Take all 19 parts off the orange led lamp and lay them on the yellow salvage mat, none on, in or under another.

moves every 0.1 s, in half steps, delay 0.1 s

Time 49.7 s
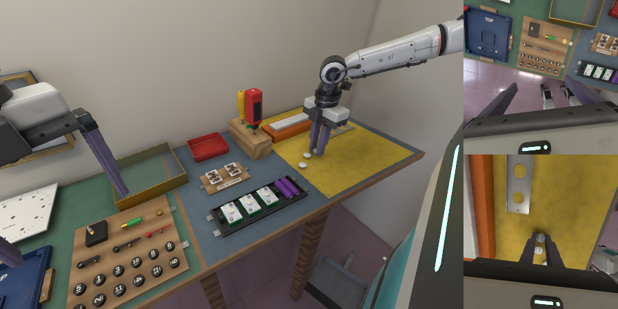C538 R567616390500600500544500410023e631523361 L444561292500600500566500575128e436499218

hold
R500500500
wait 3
R500486500
R496468497
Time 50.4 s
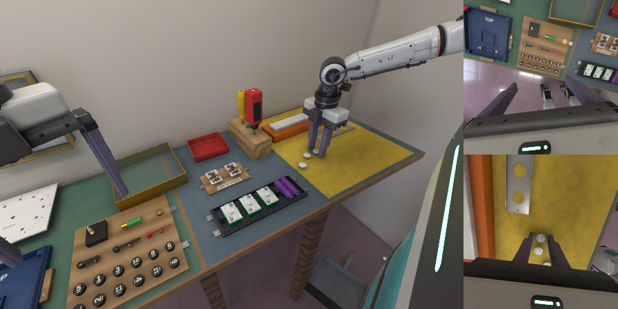C538 R567616390500600500544500410038e632523361 L444561292500600500566500575128e436499218

R487456484
R474454468500500500538
R459468449
R447486433
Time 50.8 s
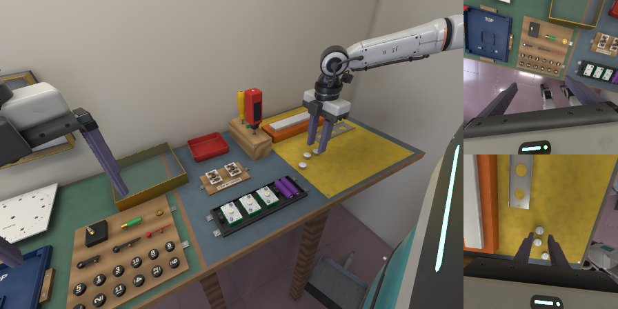C538 R563607385500600500544500410040e631522361 L445561292500600500566500575128e436499218

R441496427e464500521 Le501500502
R440500425e454500524
R441500427e450504524
R445502425
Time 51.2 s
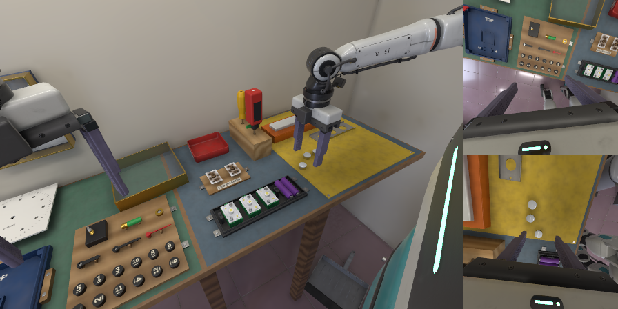C538 R550606369500600501544500410076e622523366 L444561292500600500566500575128e436499218

R447500431
R451500438
R465500455
R480500475
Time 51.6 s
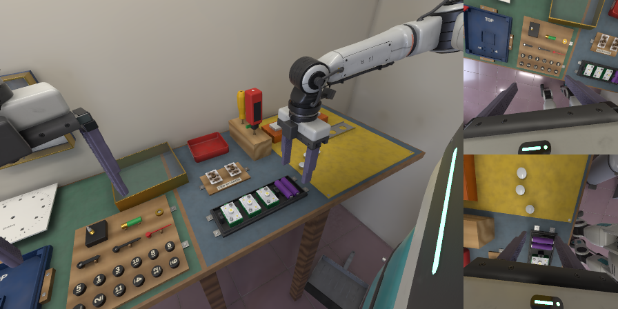C538 R538606354500600500544500410076e610525370 L444561292500600500566500575128e436499218

R490500490
hold
hold
R500500500
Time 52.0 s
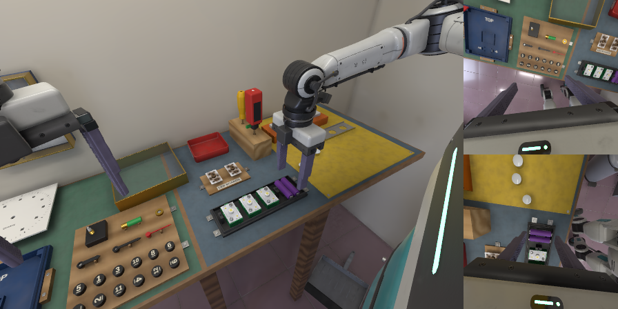C538 R537606352500600500544500410076e608525371 L444561292500600500566500575128e436499218

R500502500
R500516500
R500530500
R500534500
R500532500
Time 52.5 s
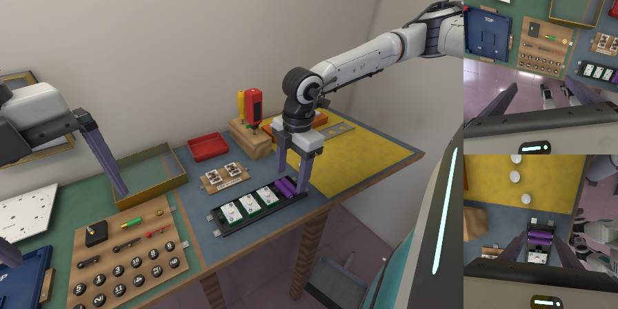C538 R537611352500600500544500410076e608527371 L444561292500600500566500575128e436499218

R500518500
R500506500
hold
R500500500500500500471
hold
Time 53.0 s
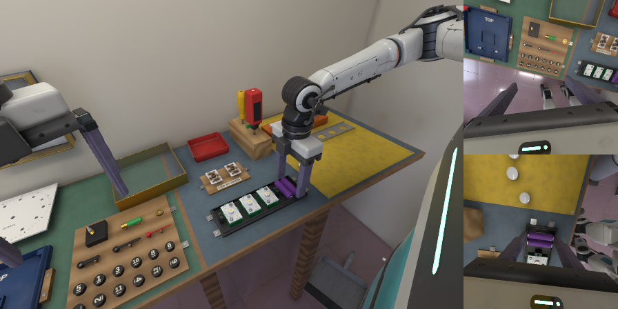C538 R537614352500600500544500410076e607528371 L444561292500600500566500575128e436499218

hold
hold
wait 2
R500492500
R500482500
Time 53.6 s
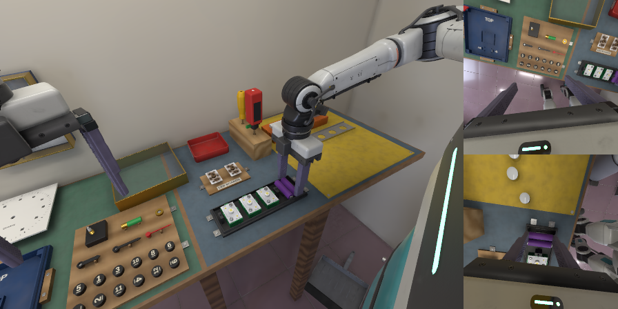C538 R537613352500600500544500410063e607528371 L444561292500600500566500575128e436499218

R500470500
R500462504
R504460520
R509468543
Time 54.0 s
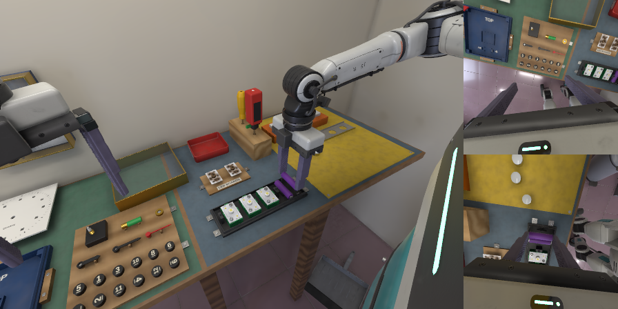C538 R537606354500600500544500410063e609526370 L444561292500600500566500575128e436499218

R515486567e524486494
R516500586e524488494
R518506594
R517506593
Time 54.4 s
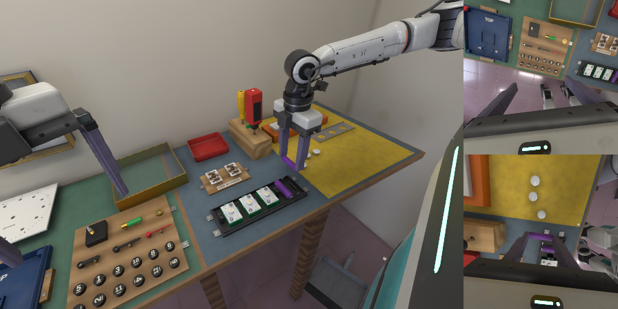C538 R540605372500600499544499410063e614523369 L444561292500600500566500575128e436499218

R517506588
R516506577
R511506555
R506504533
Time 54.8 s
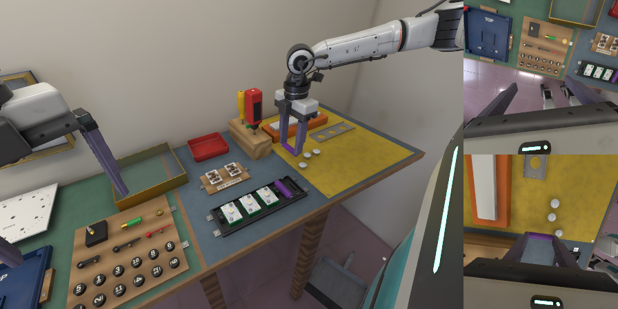C538 R544606388500600499544499410063e615524369 L445561292500600500566500575128e436499218

R504502516
hold
hold
hold
R499514498
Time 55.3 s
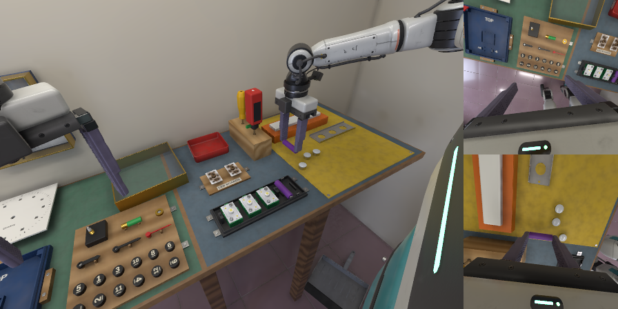C538 R544607390500600500544500410063e615524369 L444561292500600500566500575128e436499218

R499528498
R498532501
R498530501501500502513
R500520500
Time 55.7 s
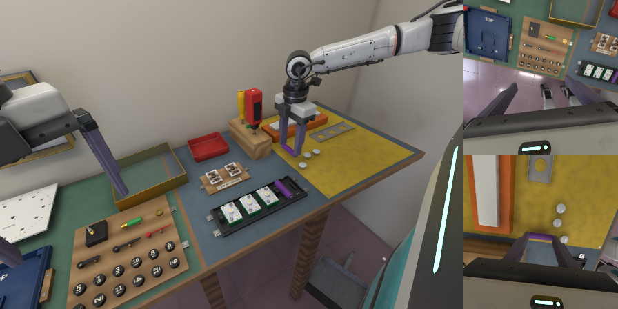C538 R544613390500600500544500410063e614526369 L444561292500600500566500575128e436499218

hold
hold
hold
hold
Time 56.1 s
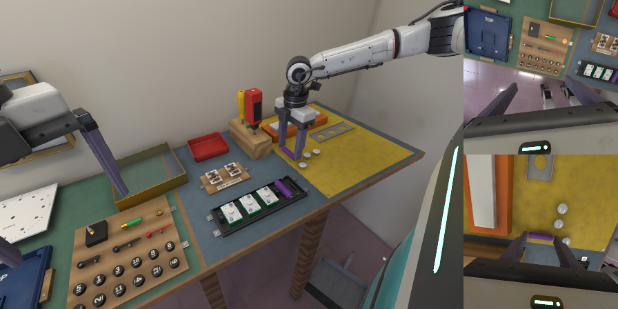C538 R544614390500600500544500410076e614526369 L444561292500600500566500575128e436499218

hold
hold
R500492500
R500482496
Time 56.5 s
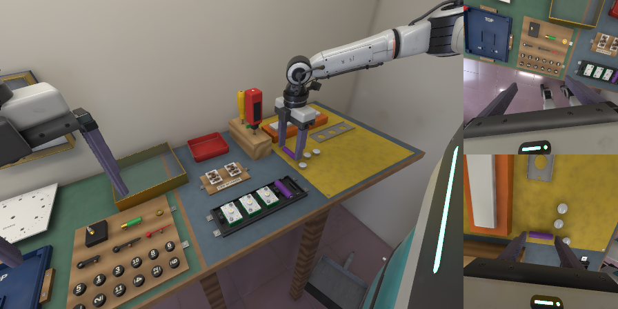C538 R544613390500600500544501410076e614526369 L444561292500600500566500575128e436499218

R494466476
R485458451
R475470427
R471490411e485494506
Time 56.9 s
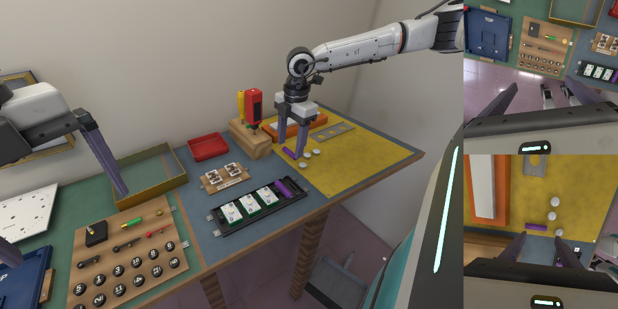C538 R541606380499600501544501410076e615524369 L445561292500600500566500575128e436499218

R472500404
R471500402
R471500407
R474500417
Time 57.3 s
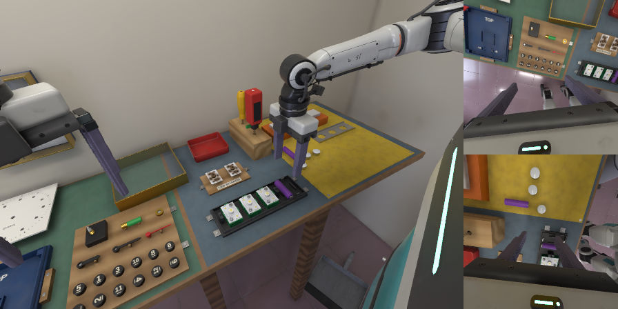C538 R534606357500600501544501410076e608525371 L444561292500600500566500575128e436499218

R482500440
R489500463
R495500482
hold
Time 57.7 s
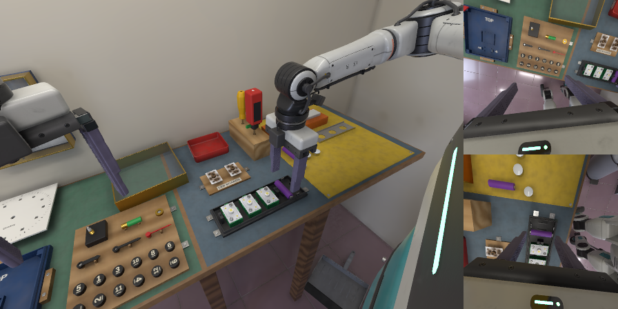C538 R532606350500600501544501410076e603526372 L444561292500600500566500575128e436499218

hold
R500516500
R500530500
R501536502499498498500
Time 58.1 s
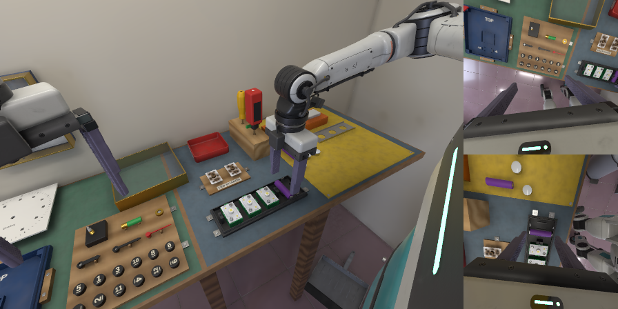C538 R532609350500600500544500410076e602527372 L444561292500600500566500575128e436499218

R501532502
R500520500
hold
hold
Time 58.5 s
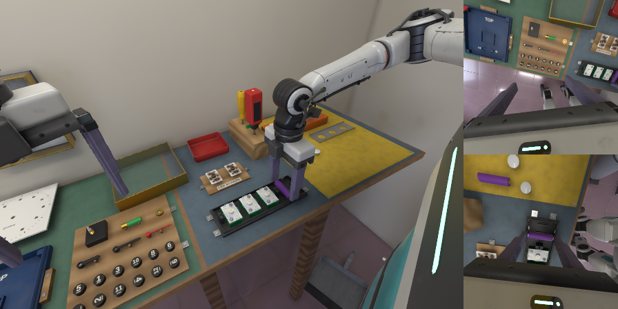C538 R532614350500600500545500411076e601529372 L444561292500600500566500575128e436499218

R500498500500500500471
R500500500
hold
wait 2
R500500500
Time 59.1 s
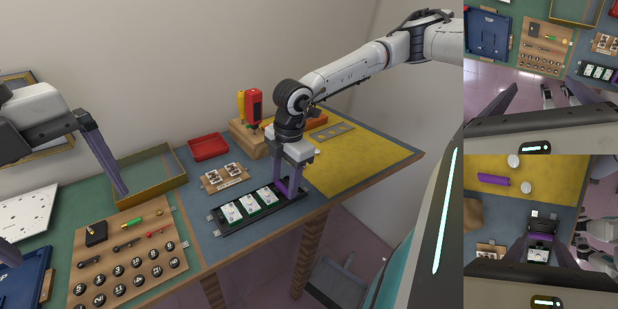C538 R532614350500600500545500411063e601529372 L444561292500600500566500575128e436499218

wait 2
R500492500
R500482500e501484502
R500468500e505484502
R503460501e512486501
R523460506e532482497
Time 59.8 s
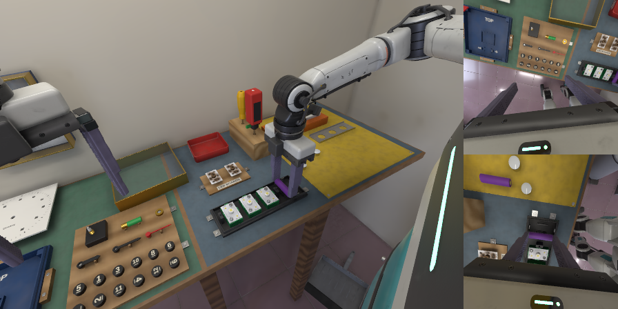C538 R532610350500600500545500411063e602527372 L444561292500600500566500575128e436499218

R548470513
R571486519
R587502524
R591510522
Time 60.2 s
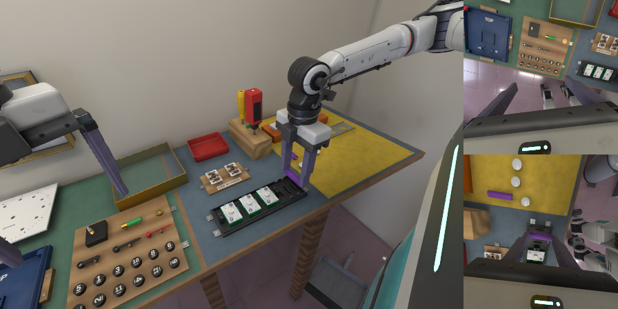C538 R544604353500600500545500411063e619524367 L444561292500600500566500575128e436499218

R581510520500500500500
R559506517
R537504510
R518502504
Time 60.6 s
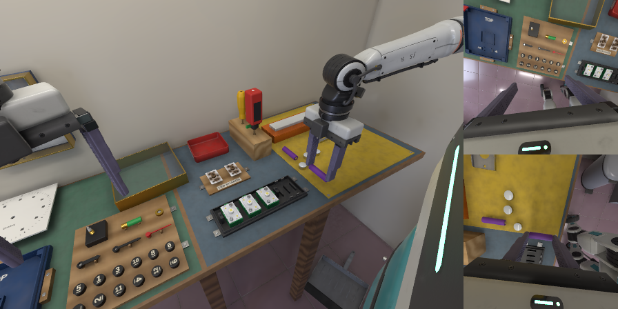C538 R560606357499600500545500411063e633522360 L445561292500600500566500575128e436499218

hold
hold
hold
R498514501
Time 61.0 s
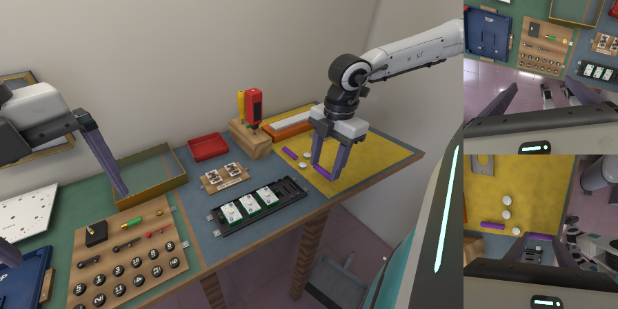C538 R560607357500600500545500411063e634522360 L444561292500600500566500575128e436499218

R498528501
R500534500
R500530500500500500513
R500518500
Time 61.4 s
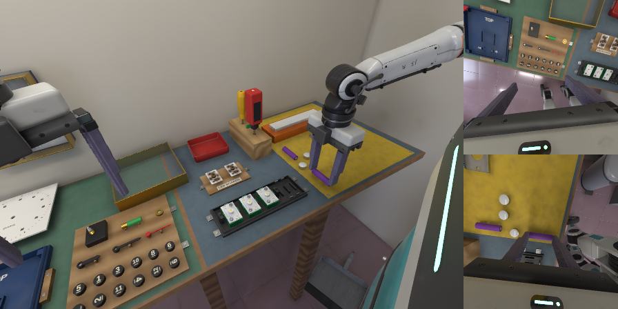C538 R560613357500600500545500411063e632523361 L444561292500600500566500575128e436499218

R500506500
R500502500
hold
hold
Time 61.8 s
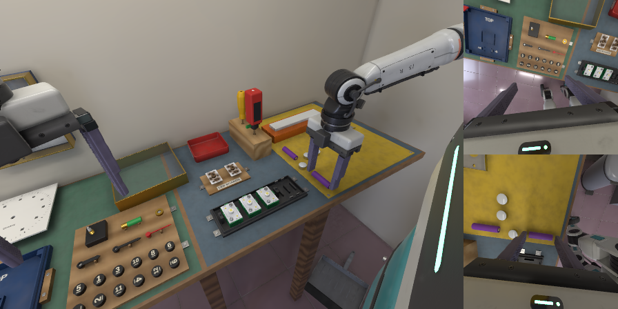C538 R560614357500600500545500411076e632523361 L444561292500600500566500575128e436499218

hold
hold
R500490500
R500476500
R500450500
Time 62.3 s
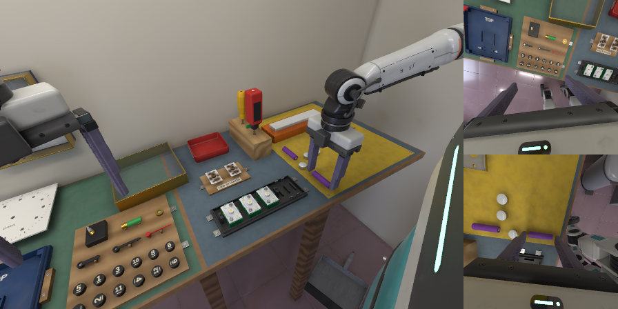C538 R560612357500600500545500411076e633523360 L444561292500600500566500575128e436499218

R498422501
R497406504
R496404505500500500488
R487426509500496500500
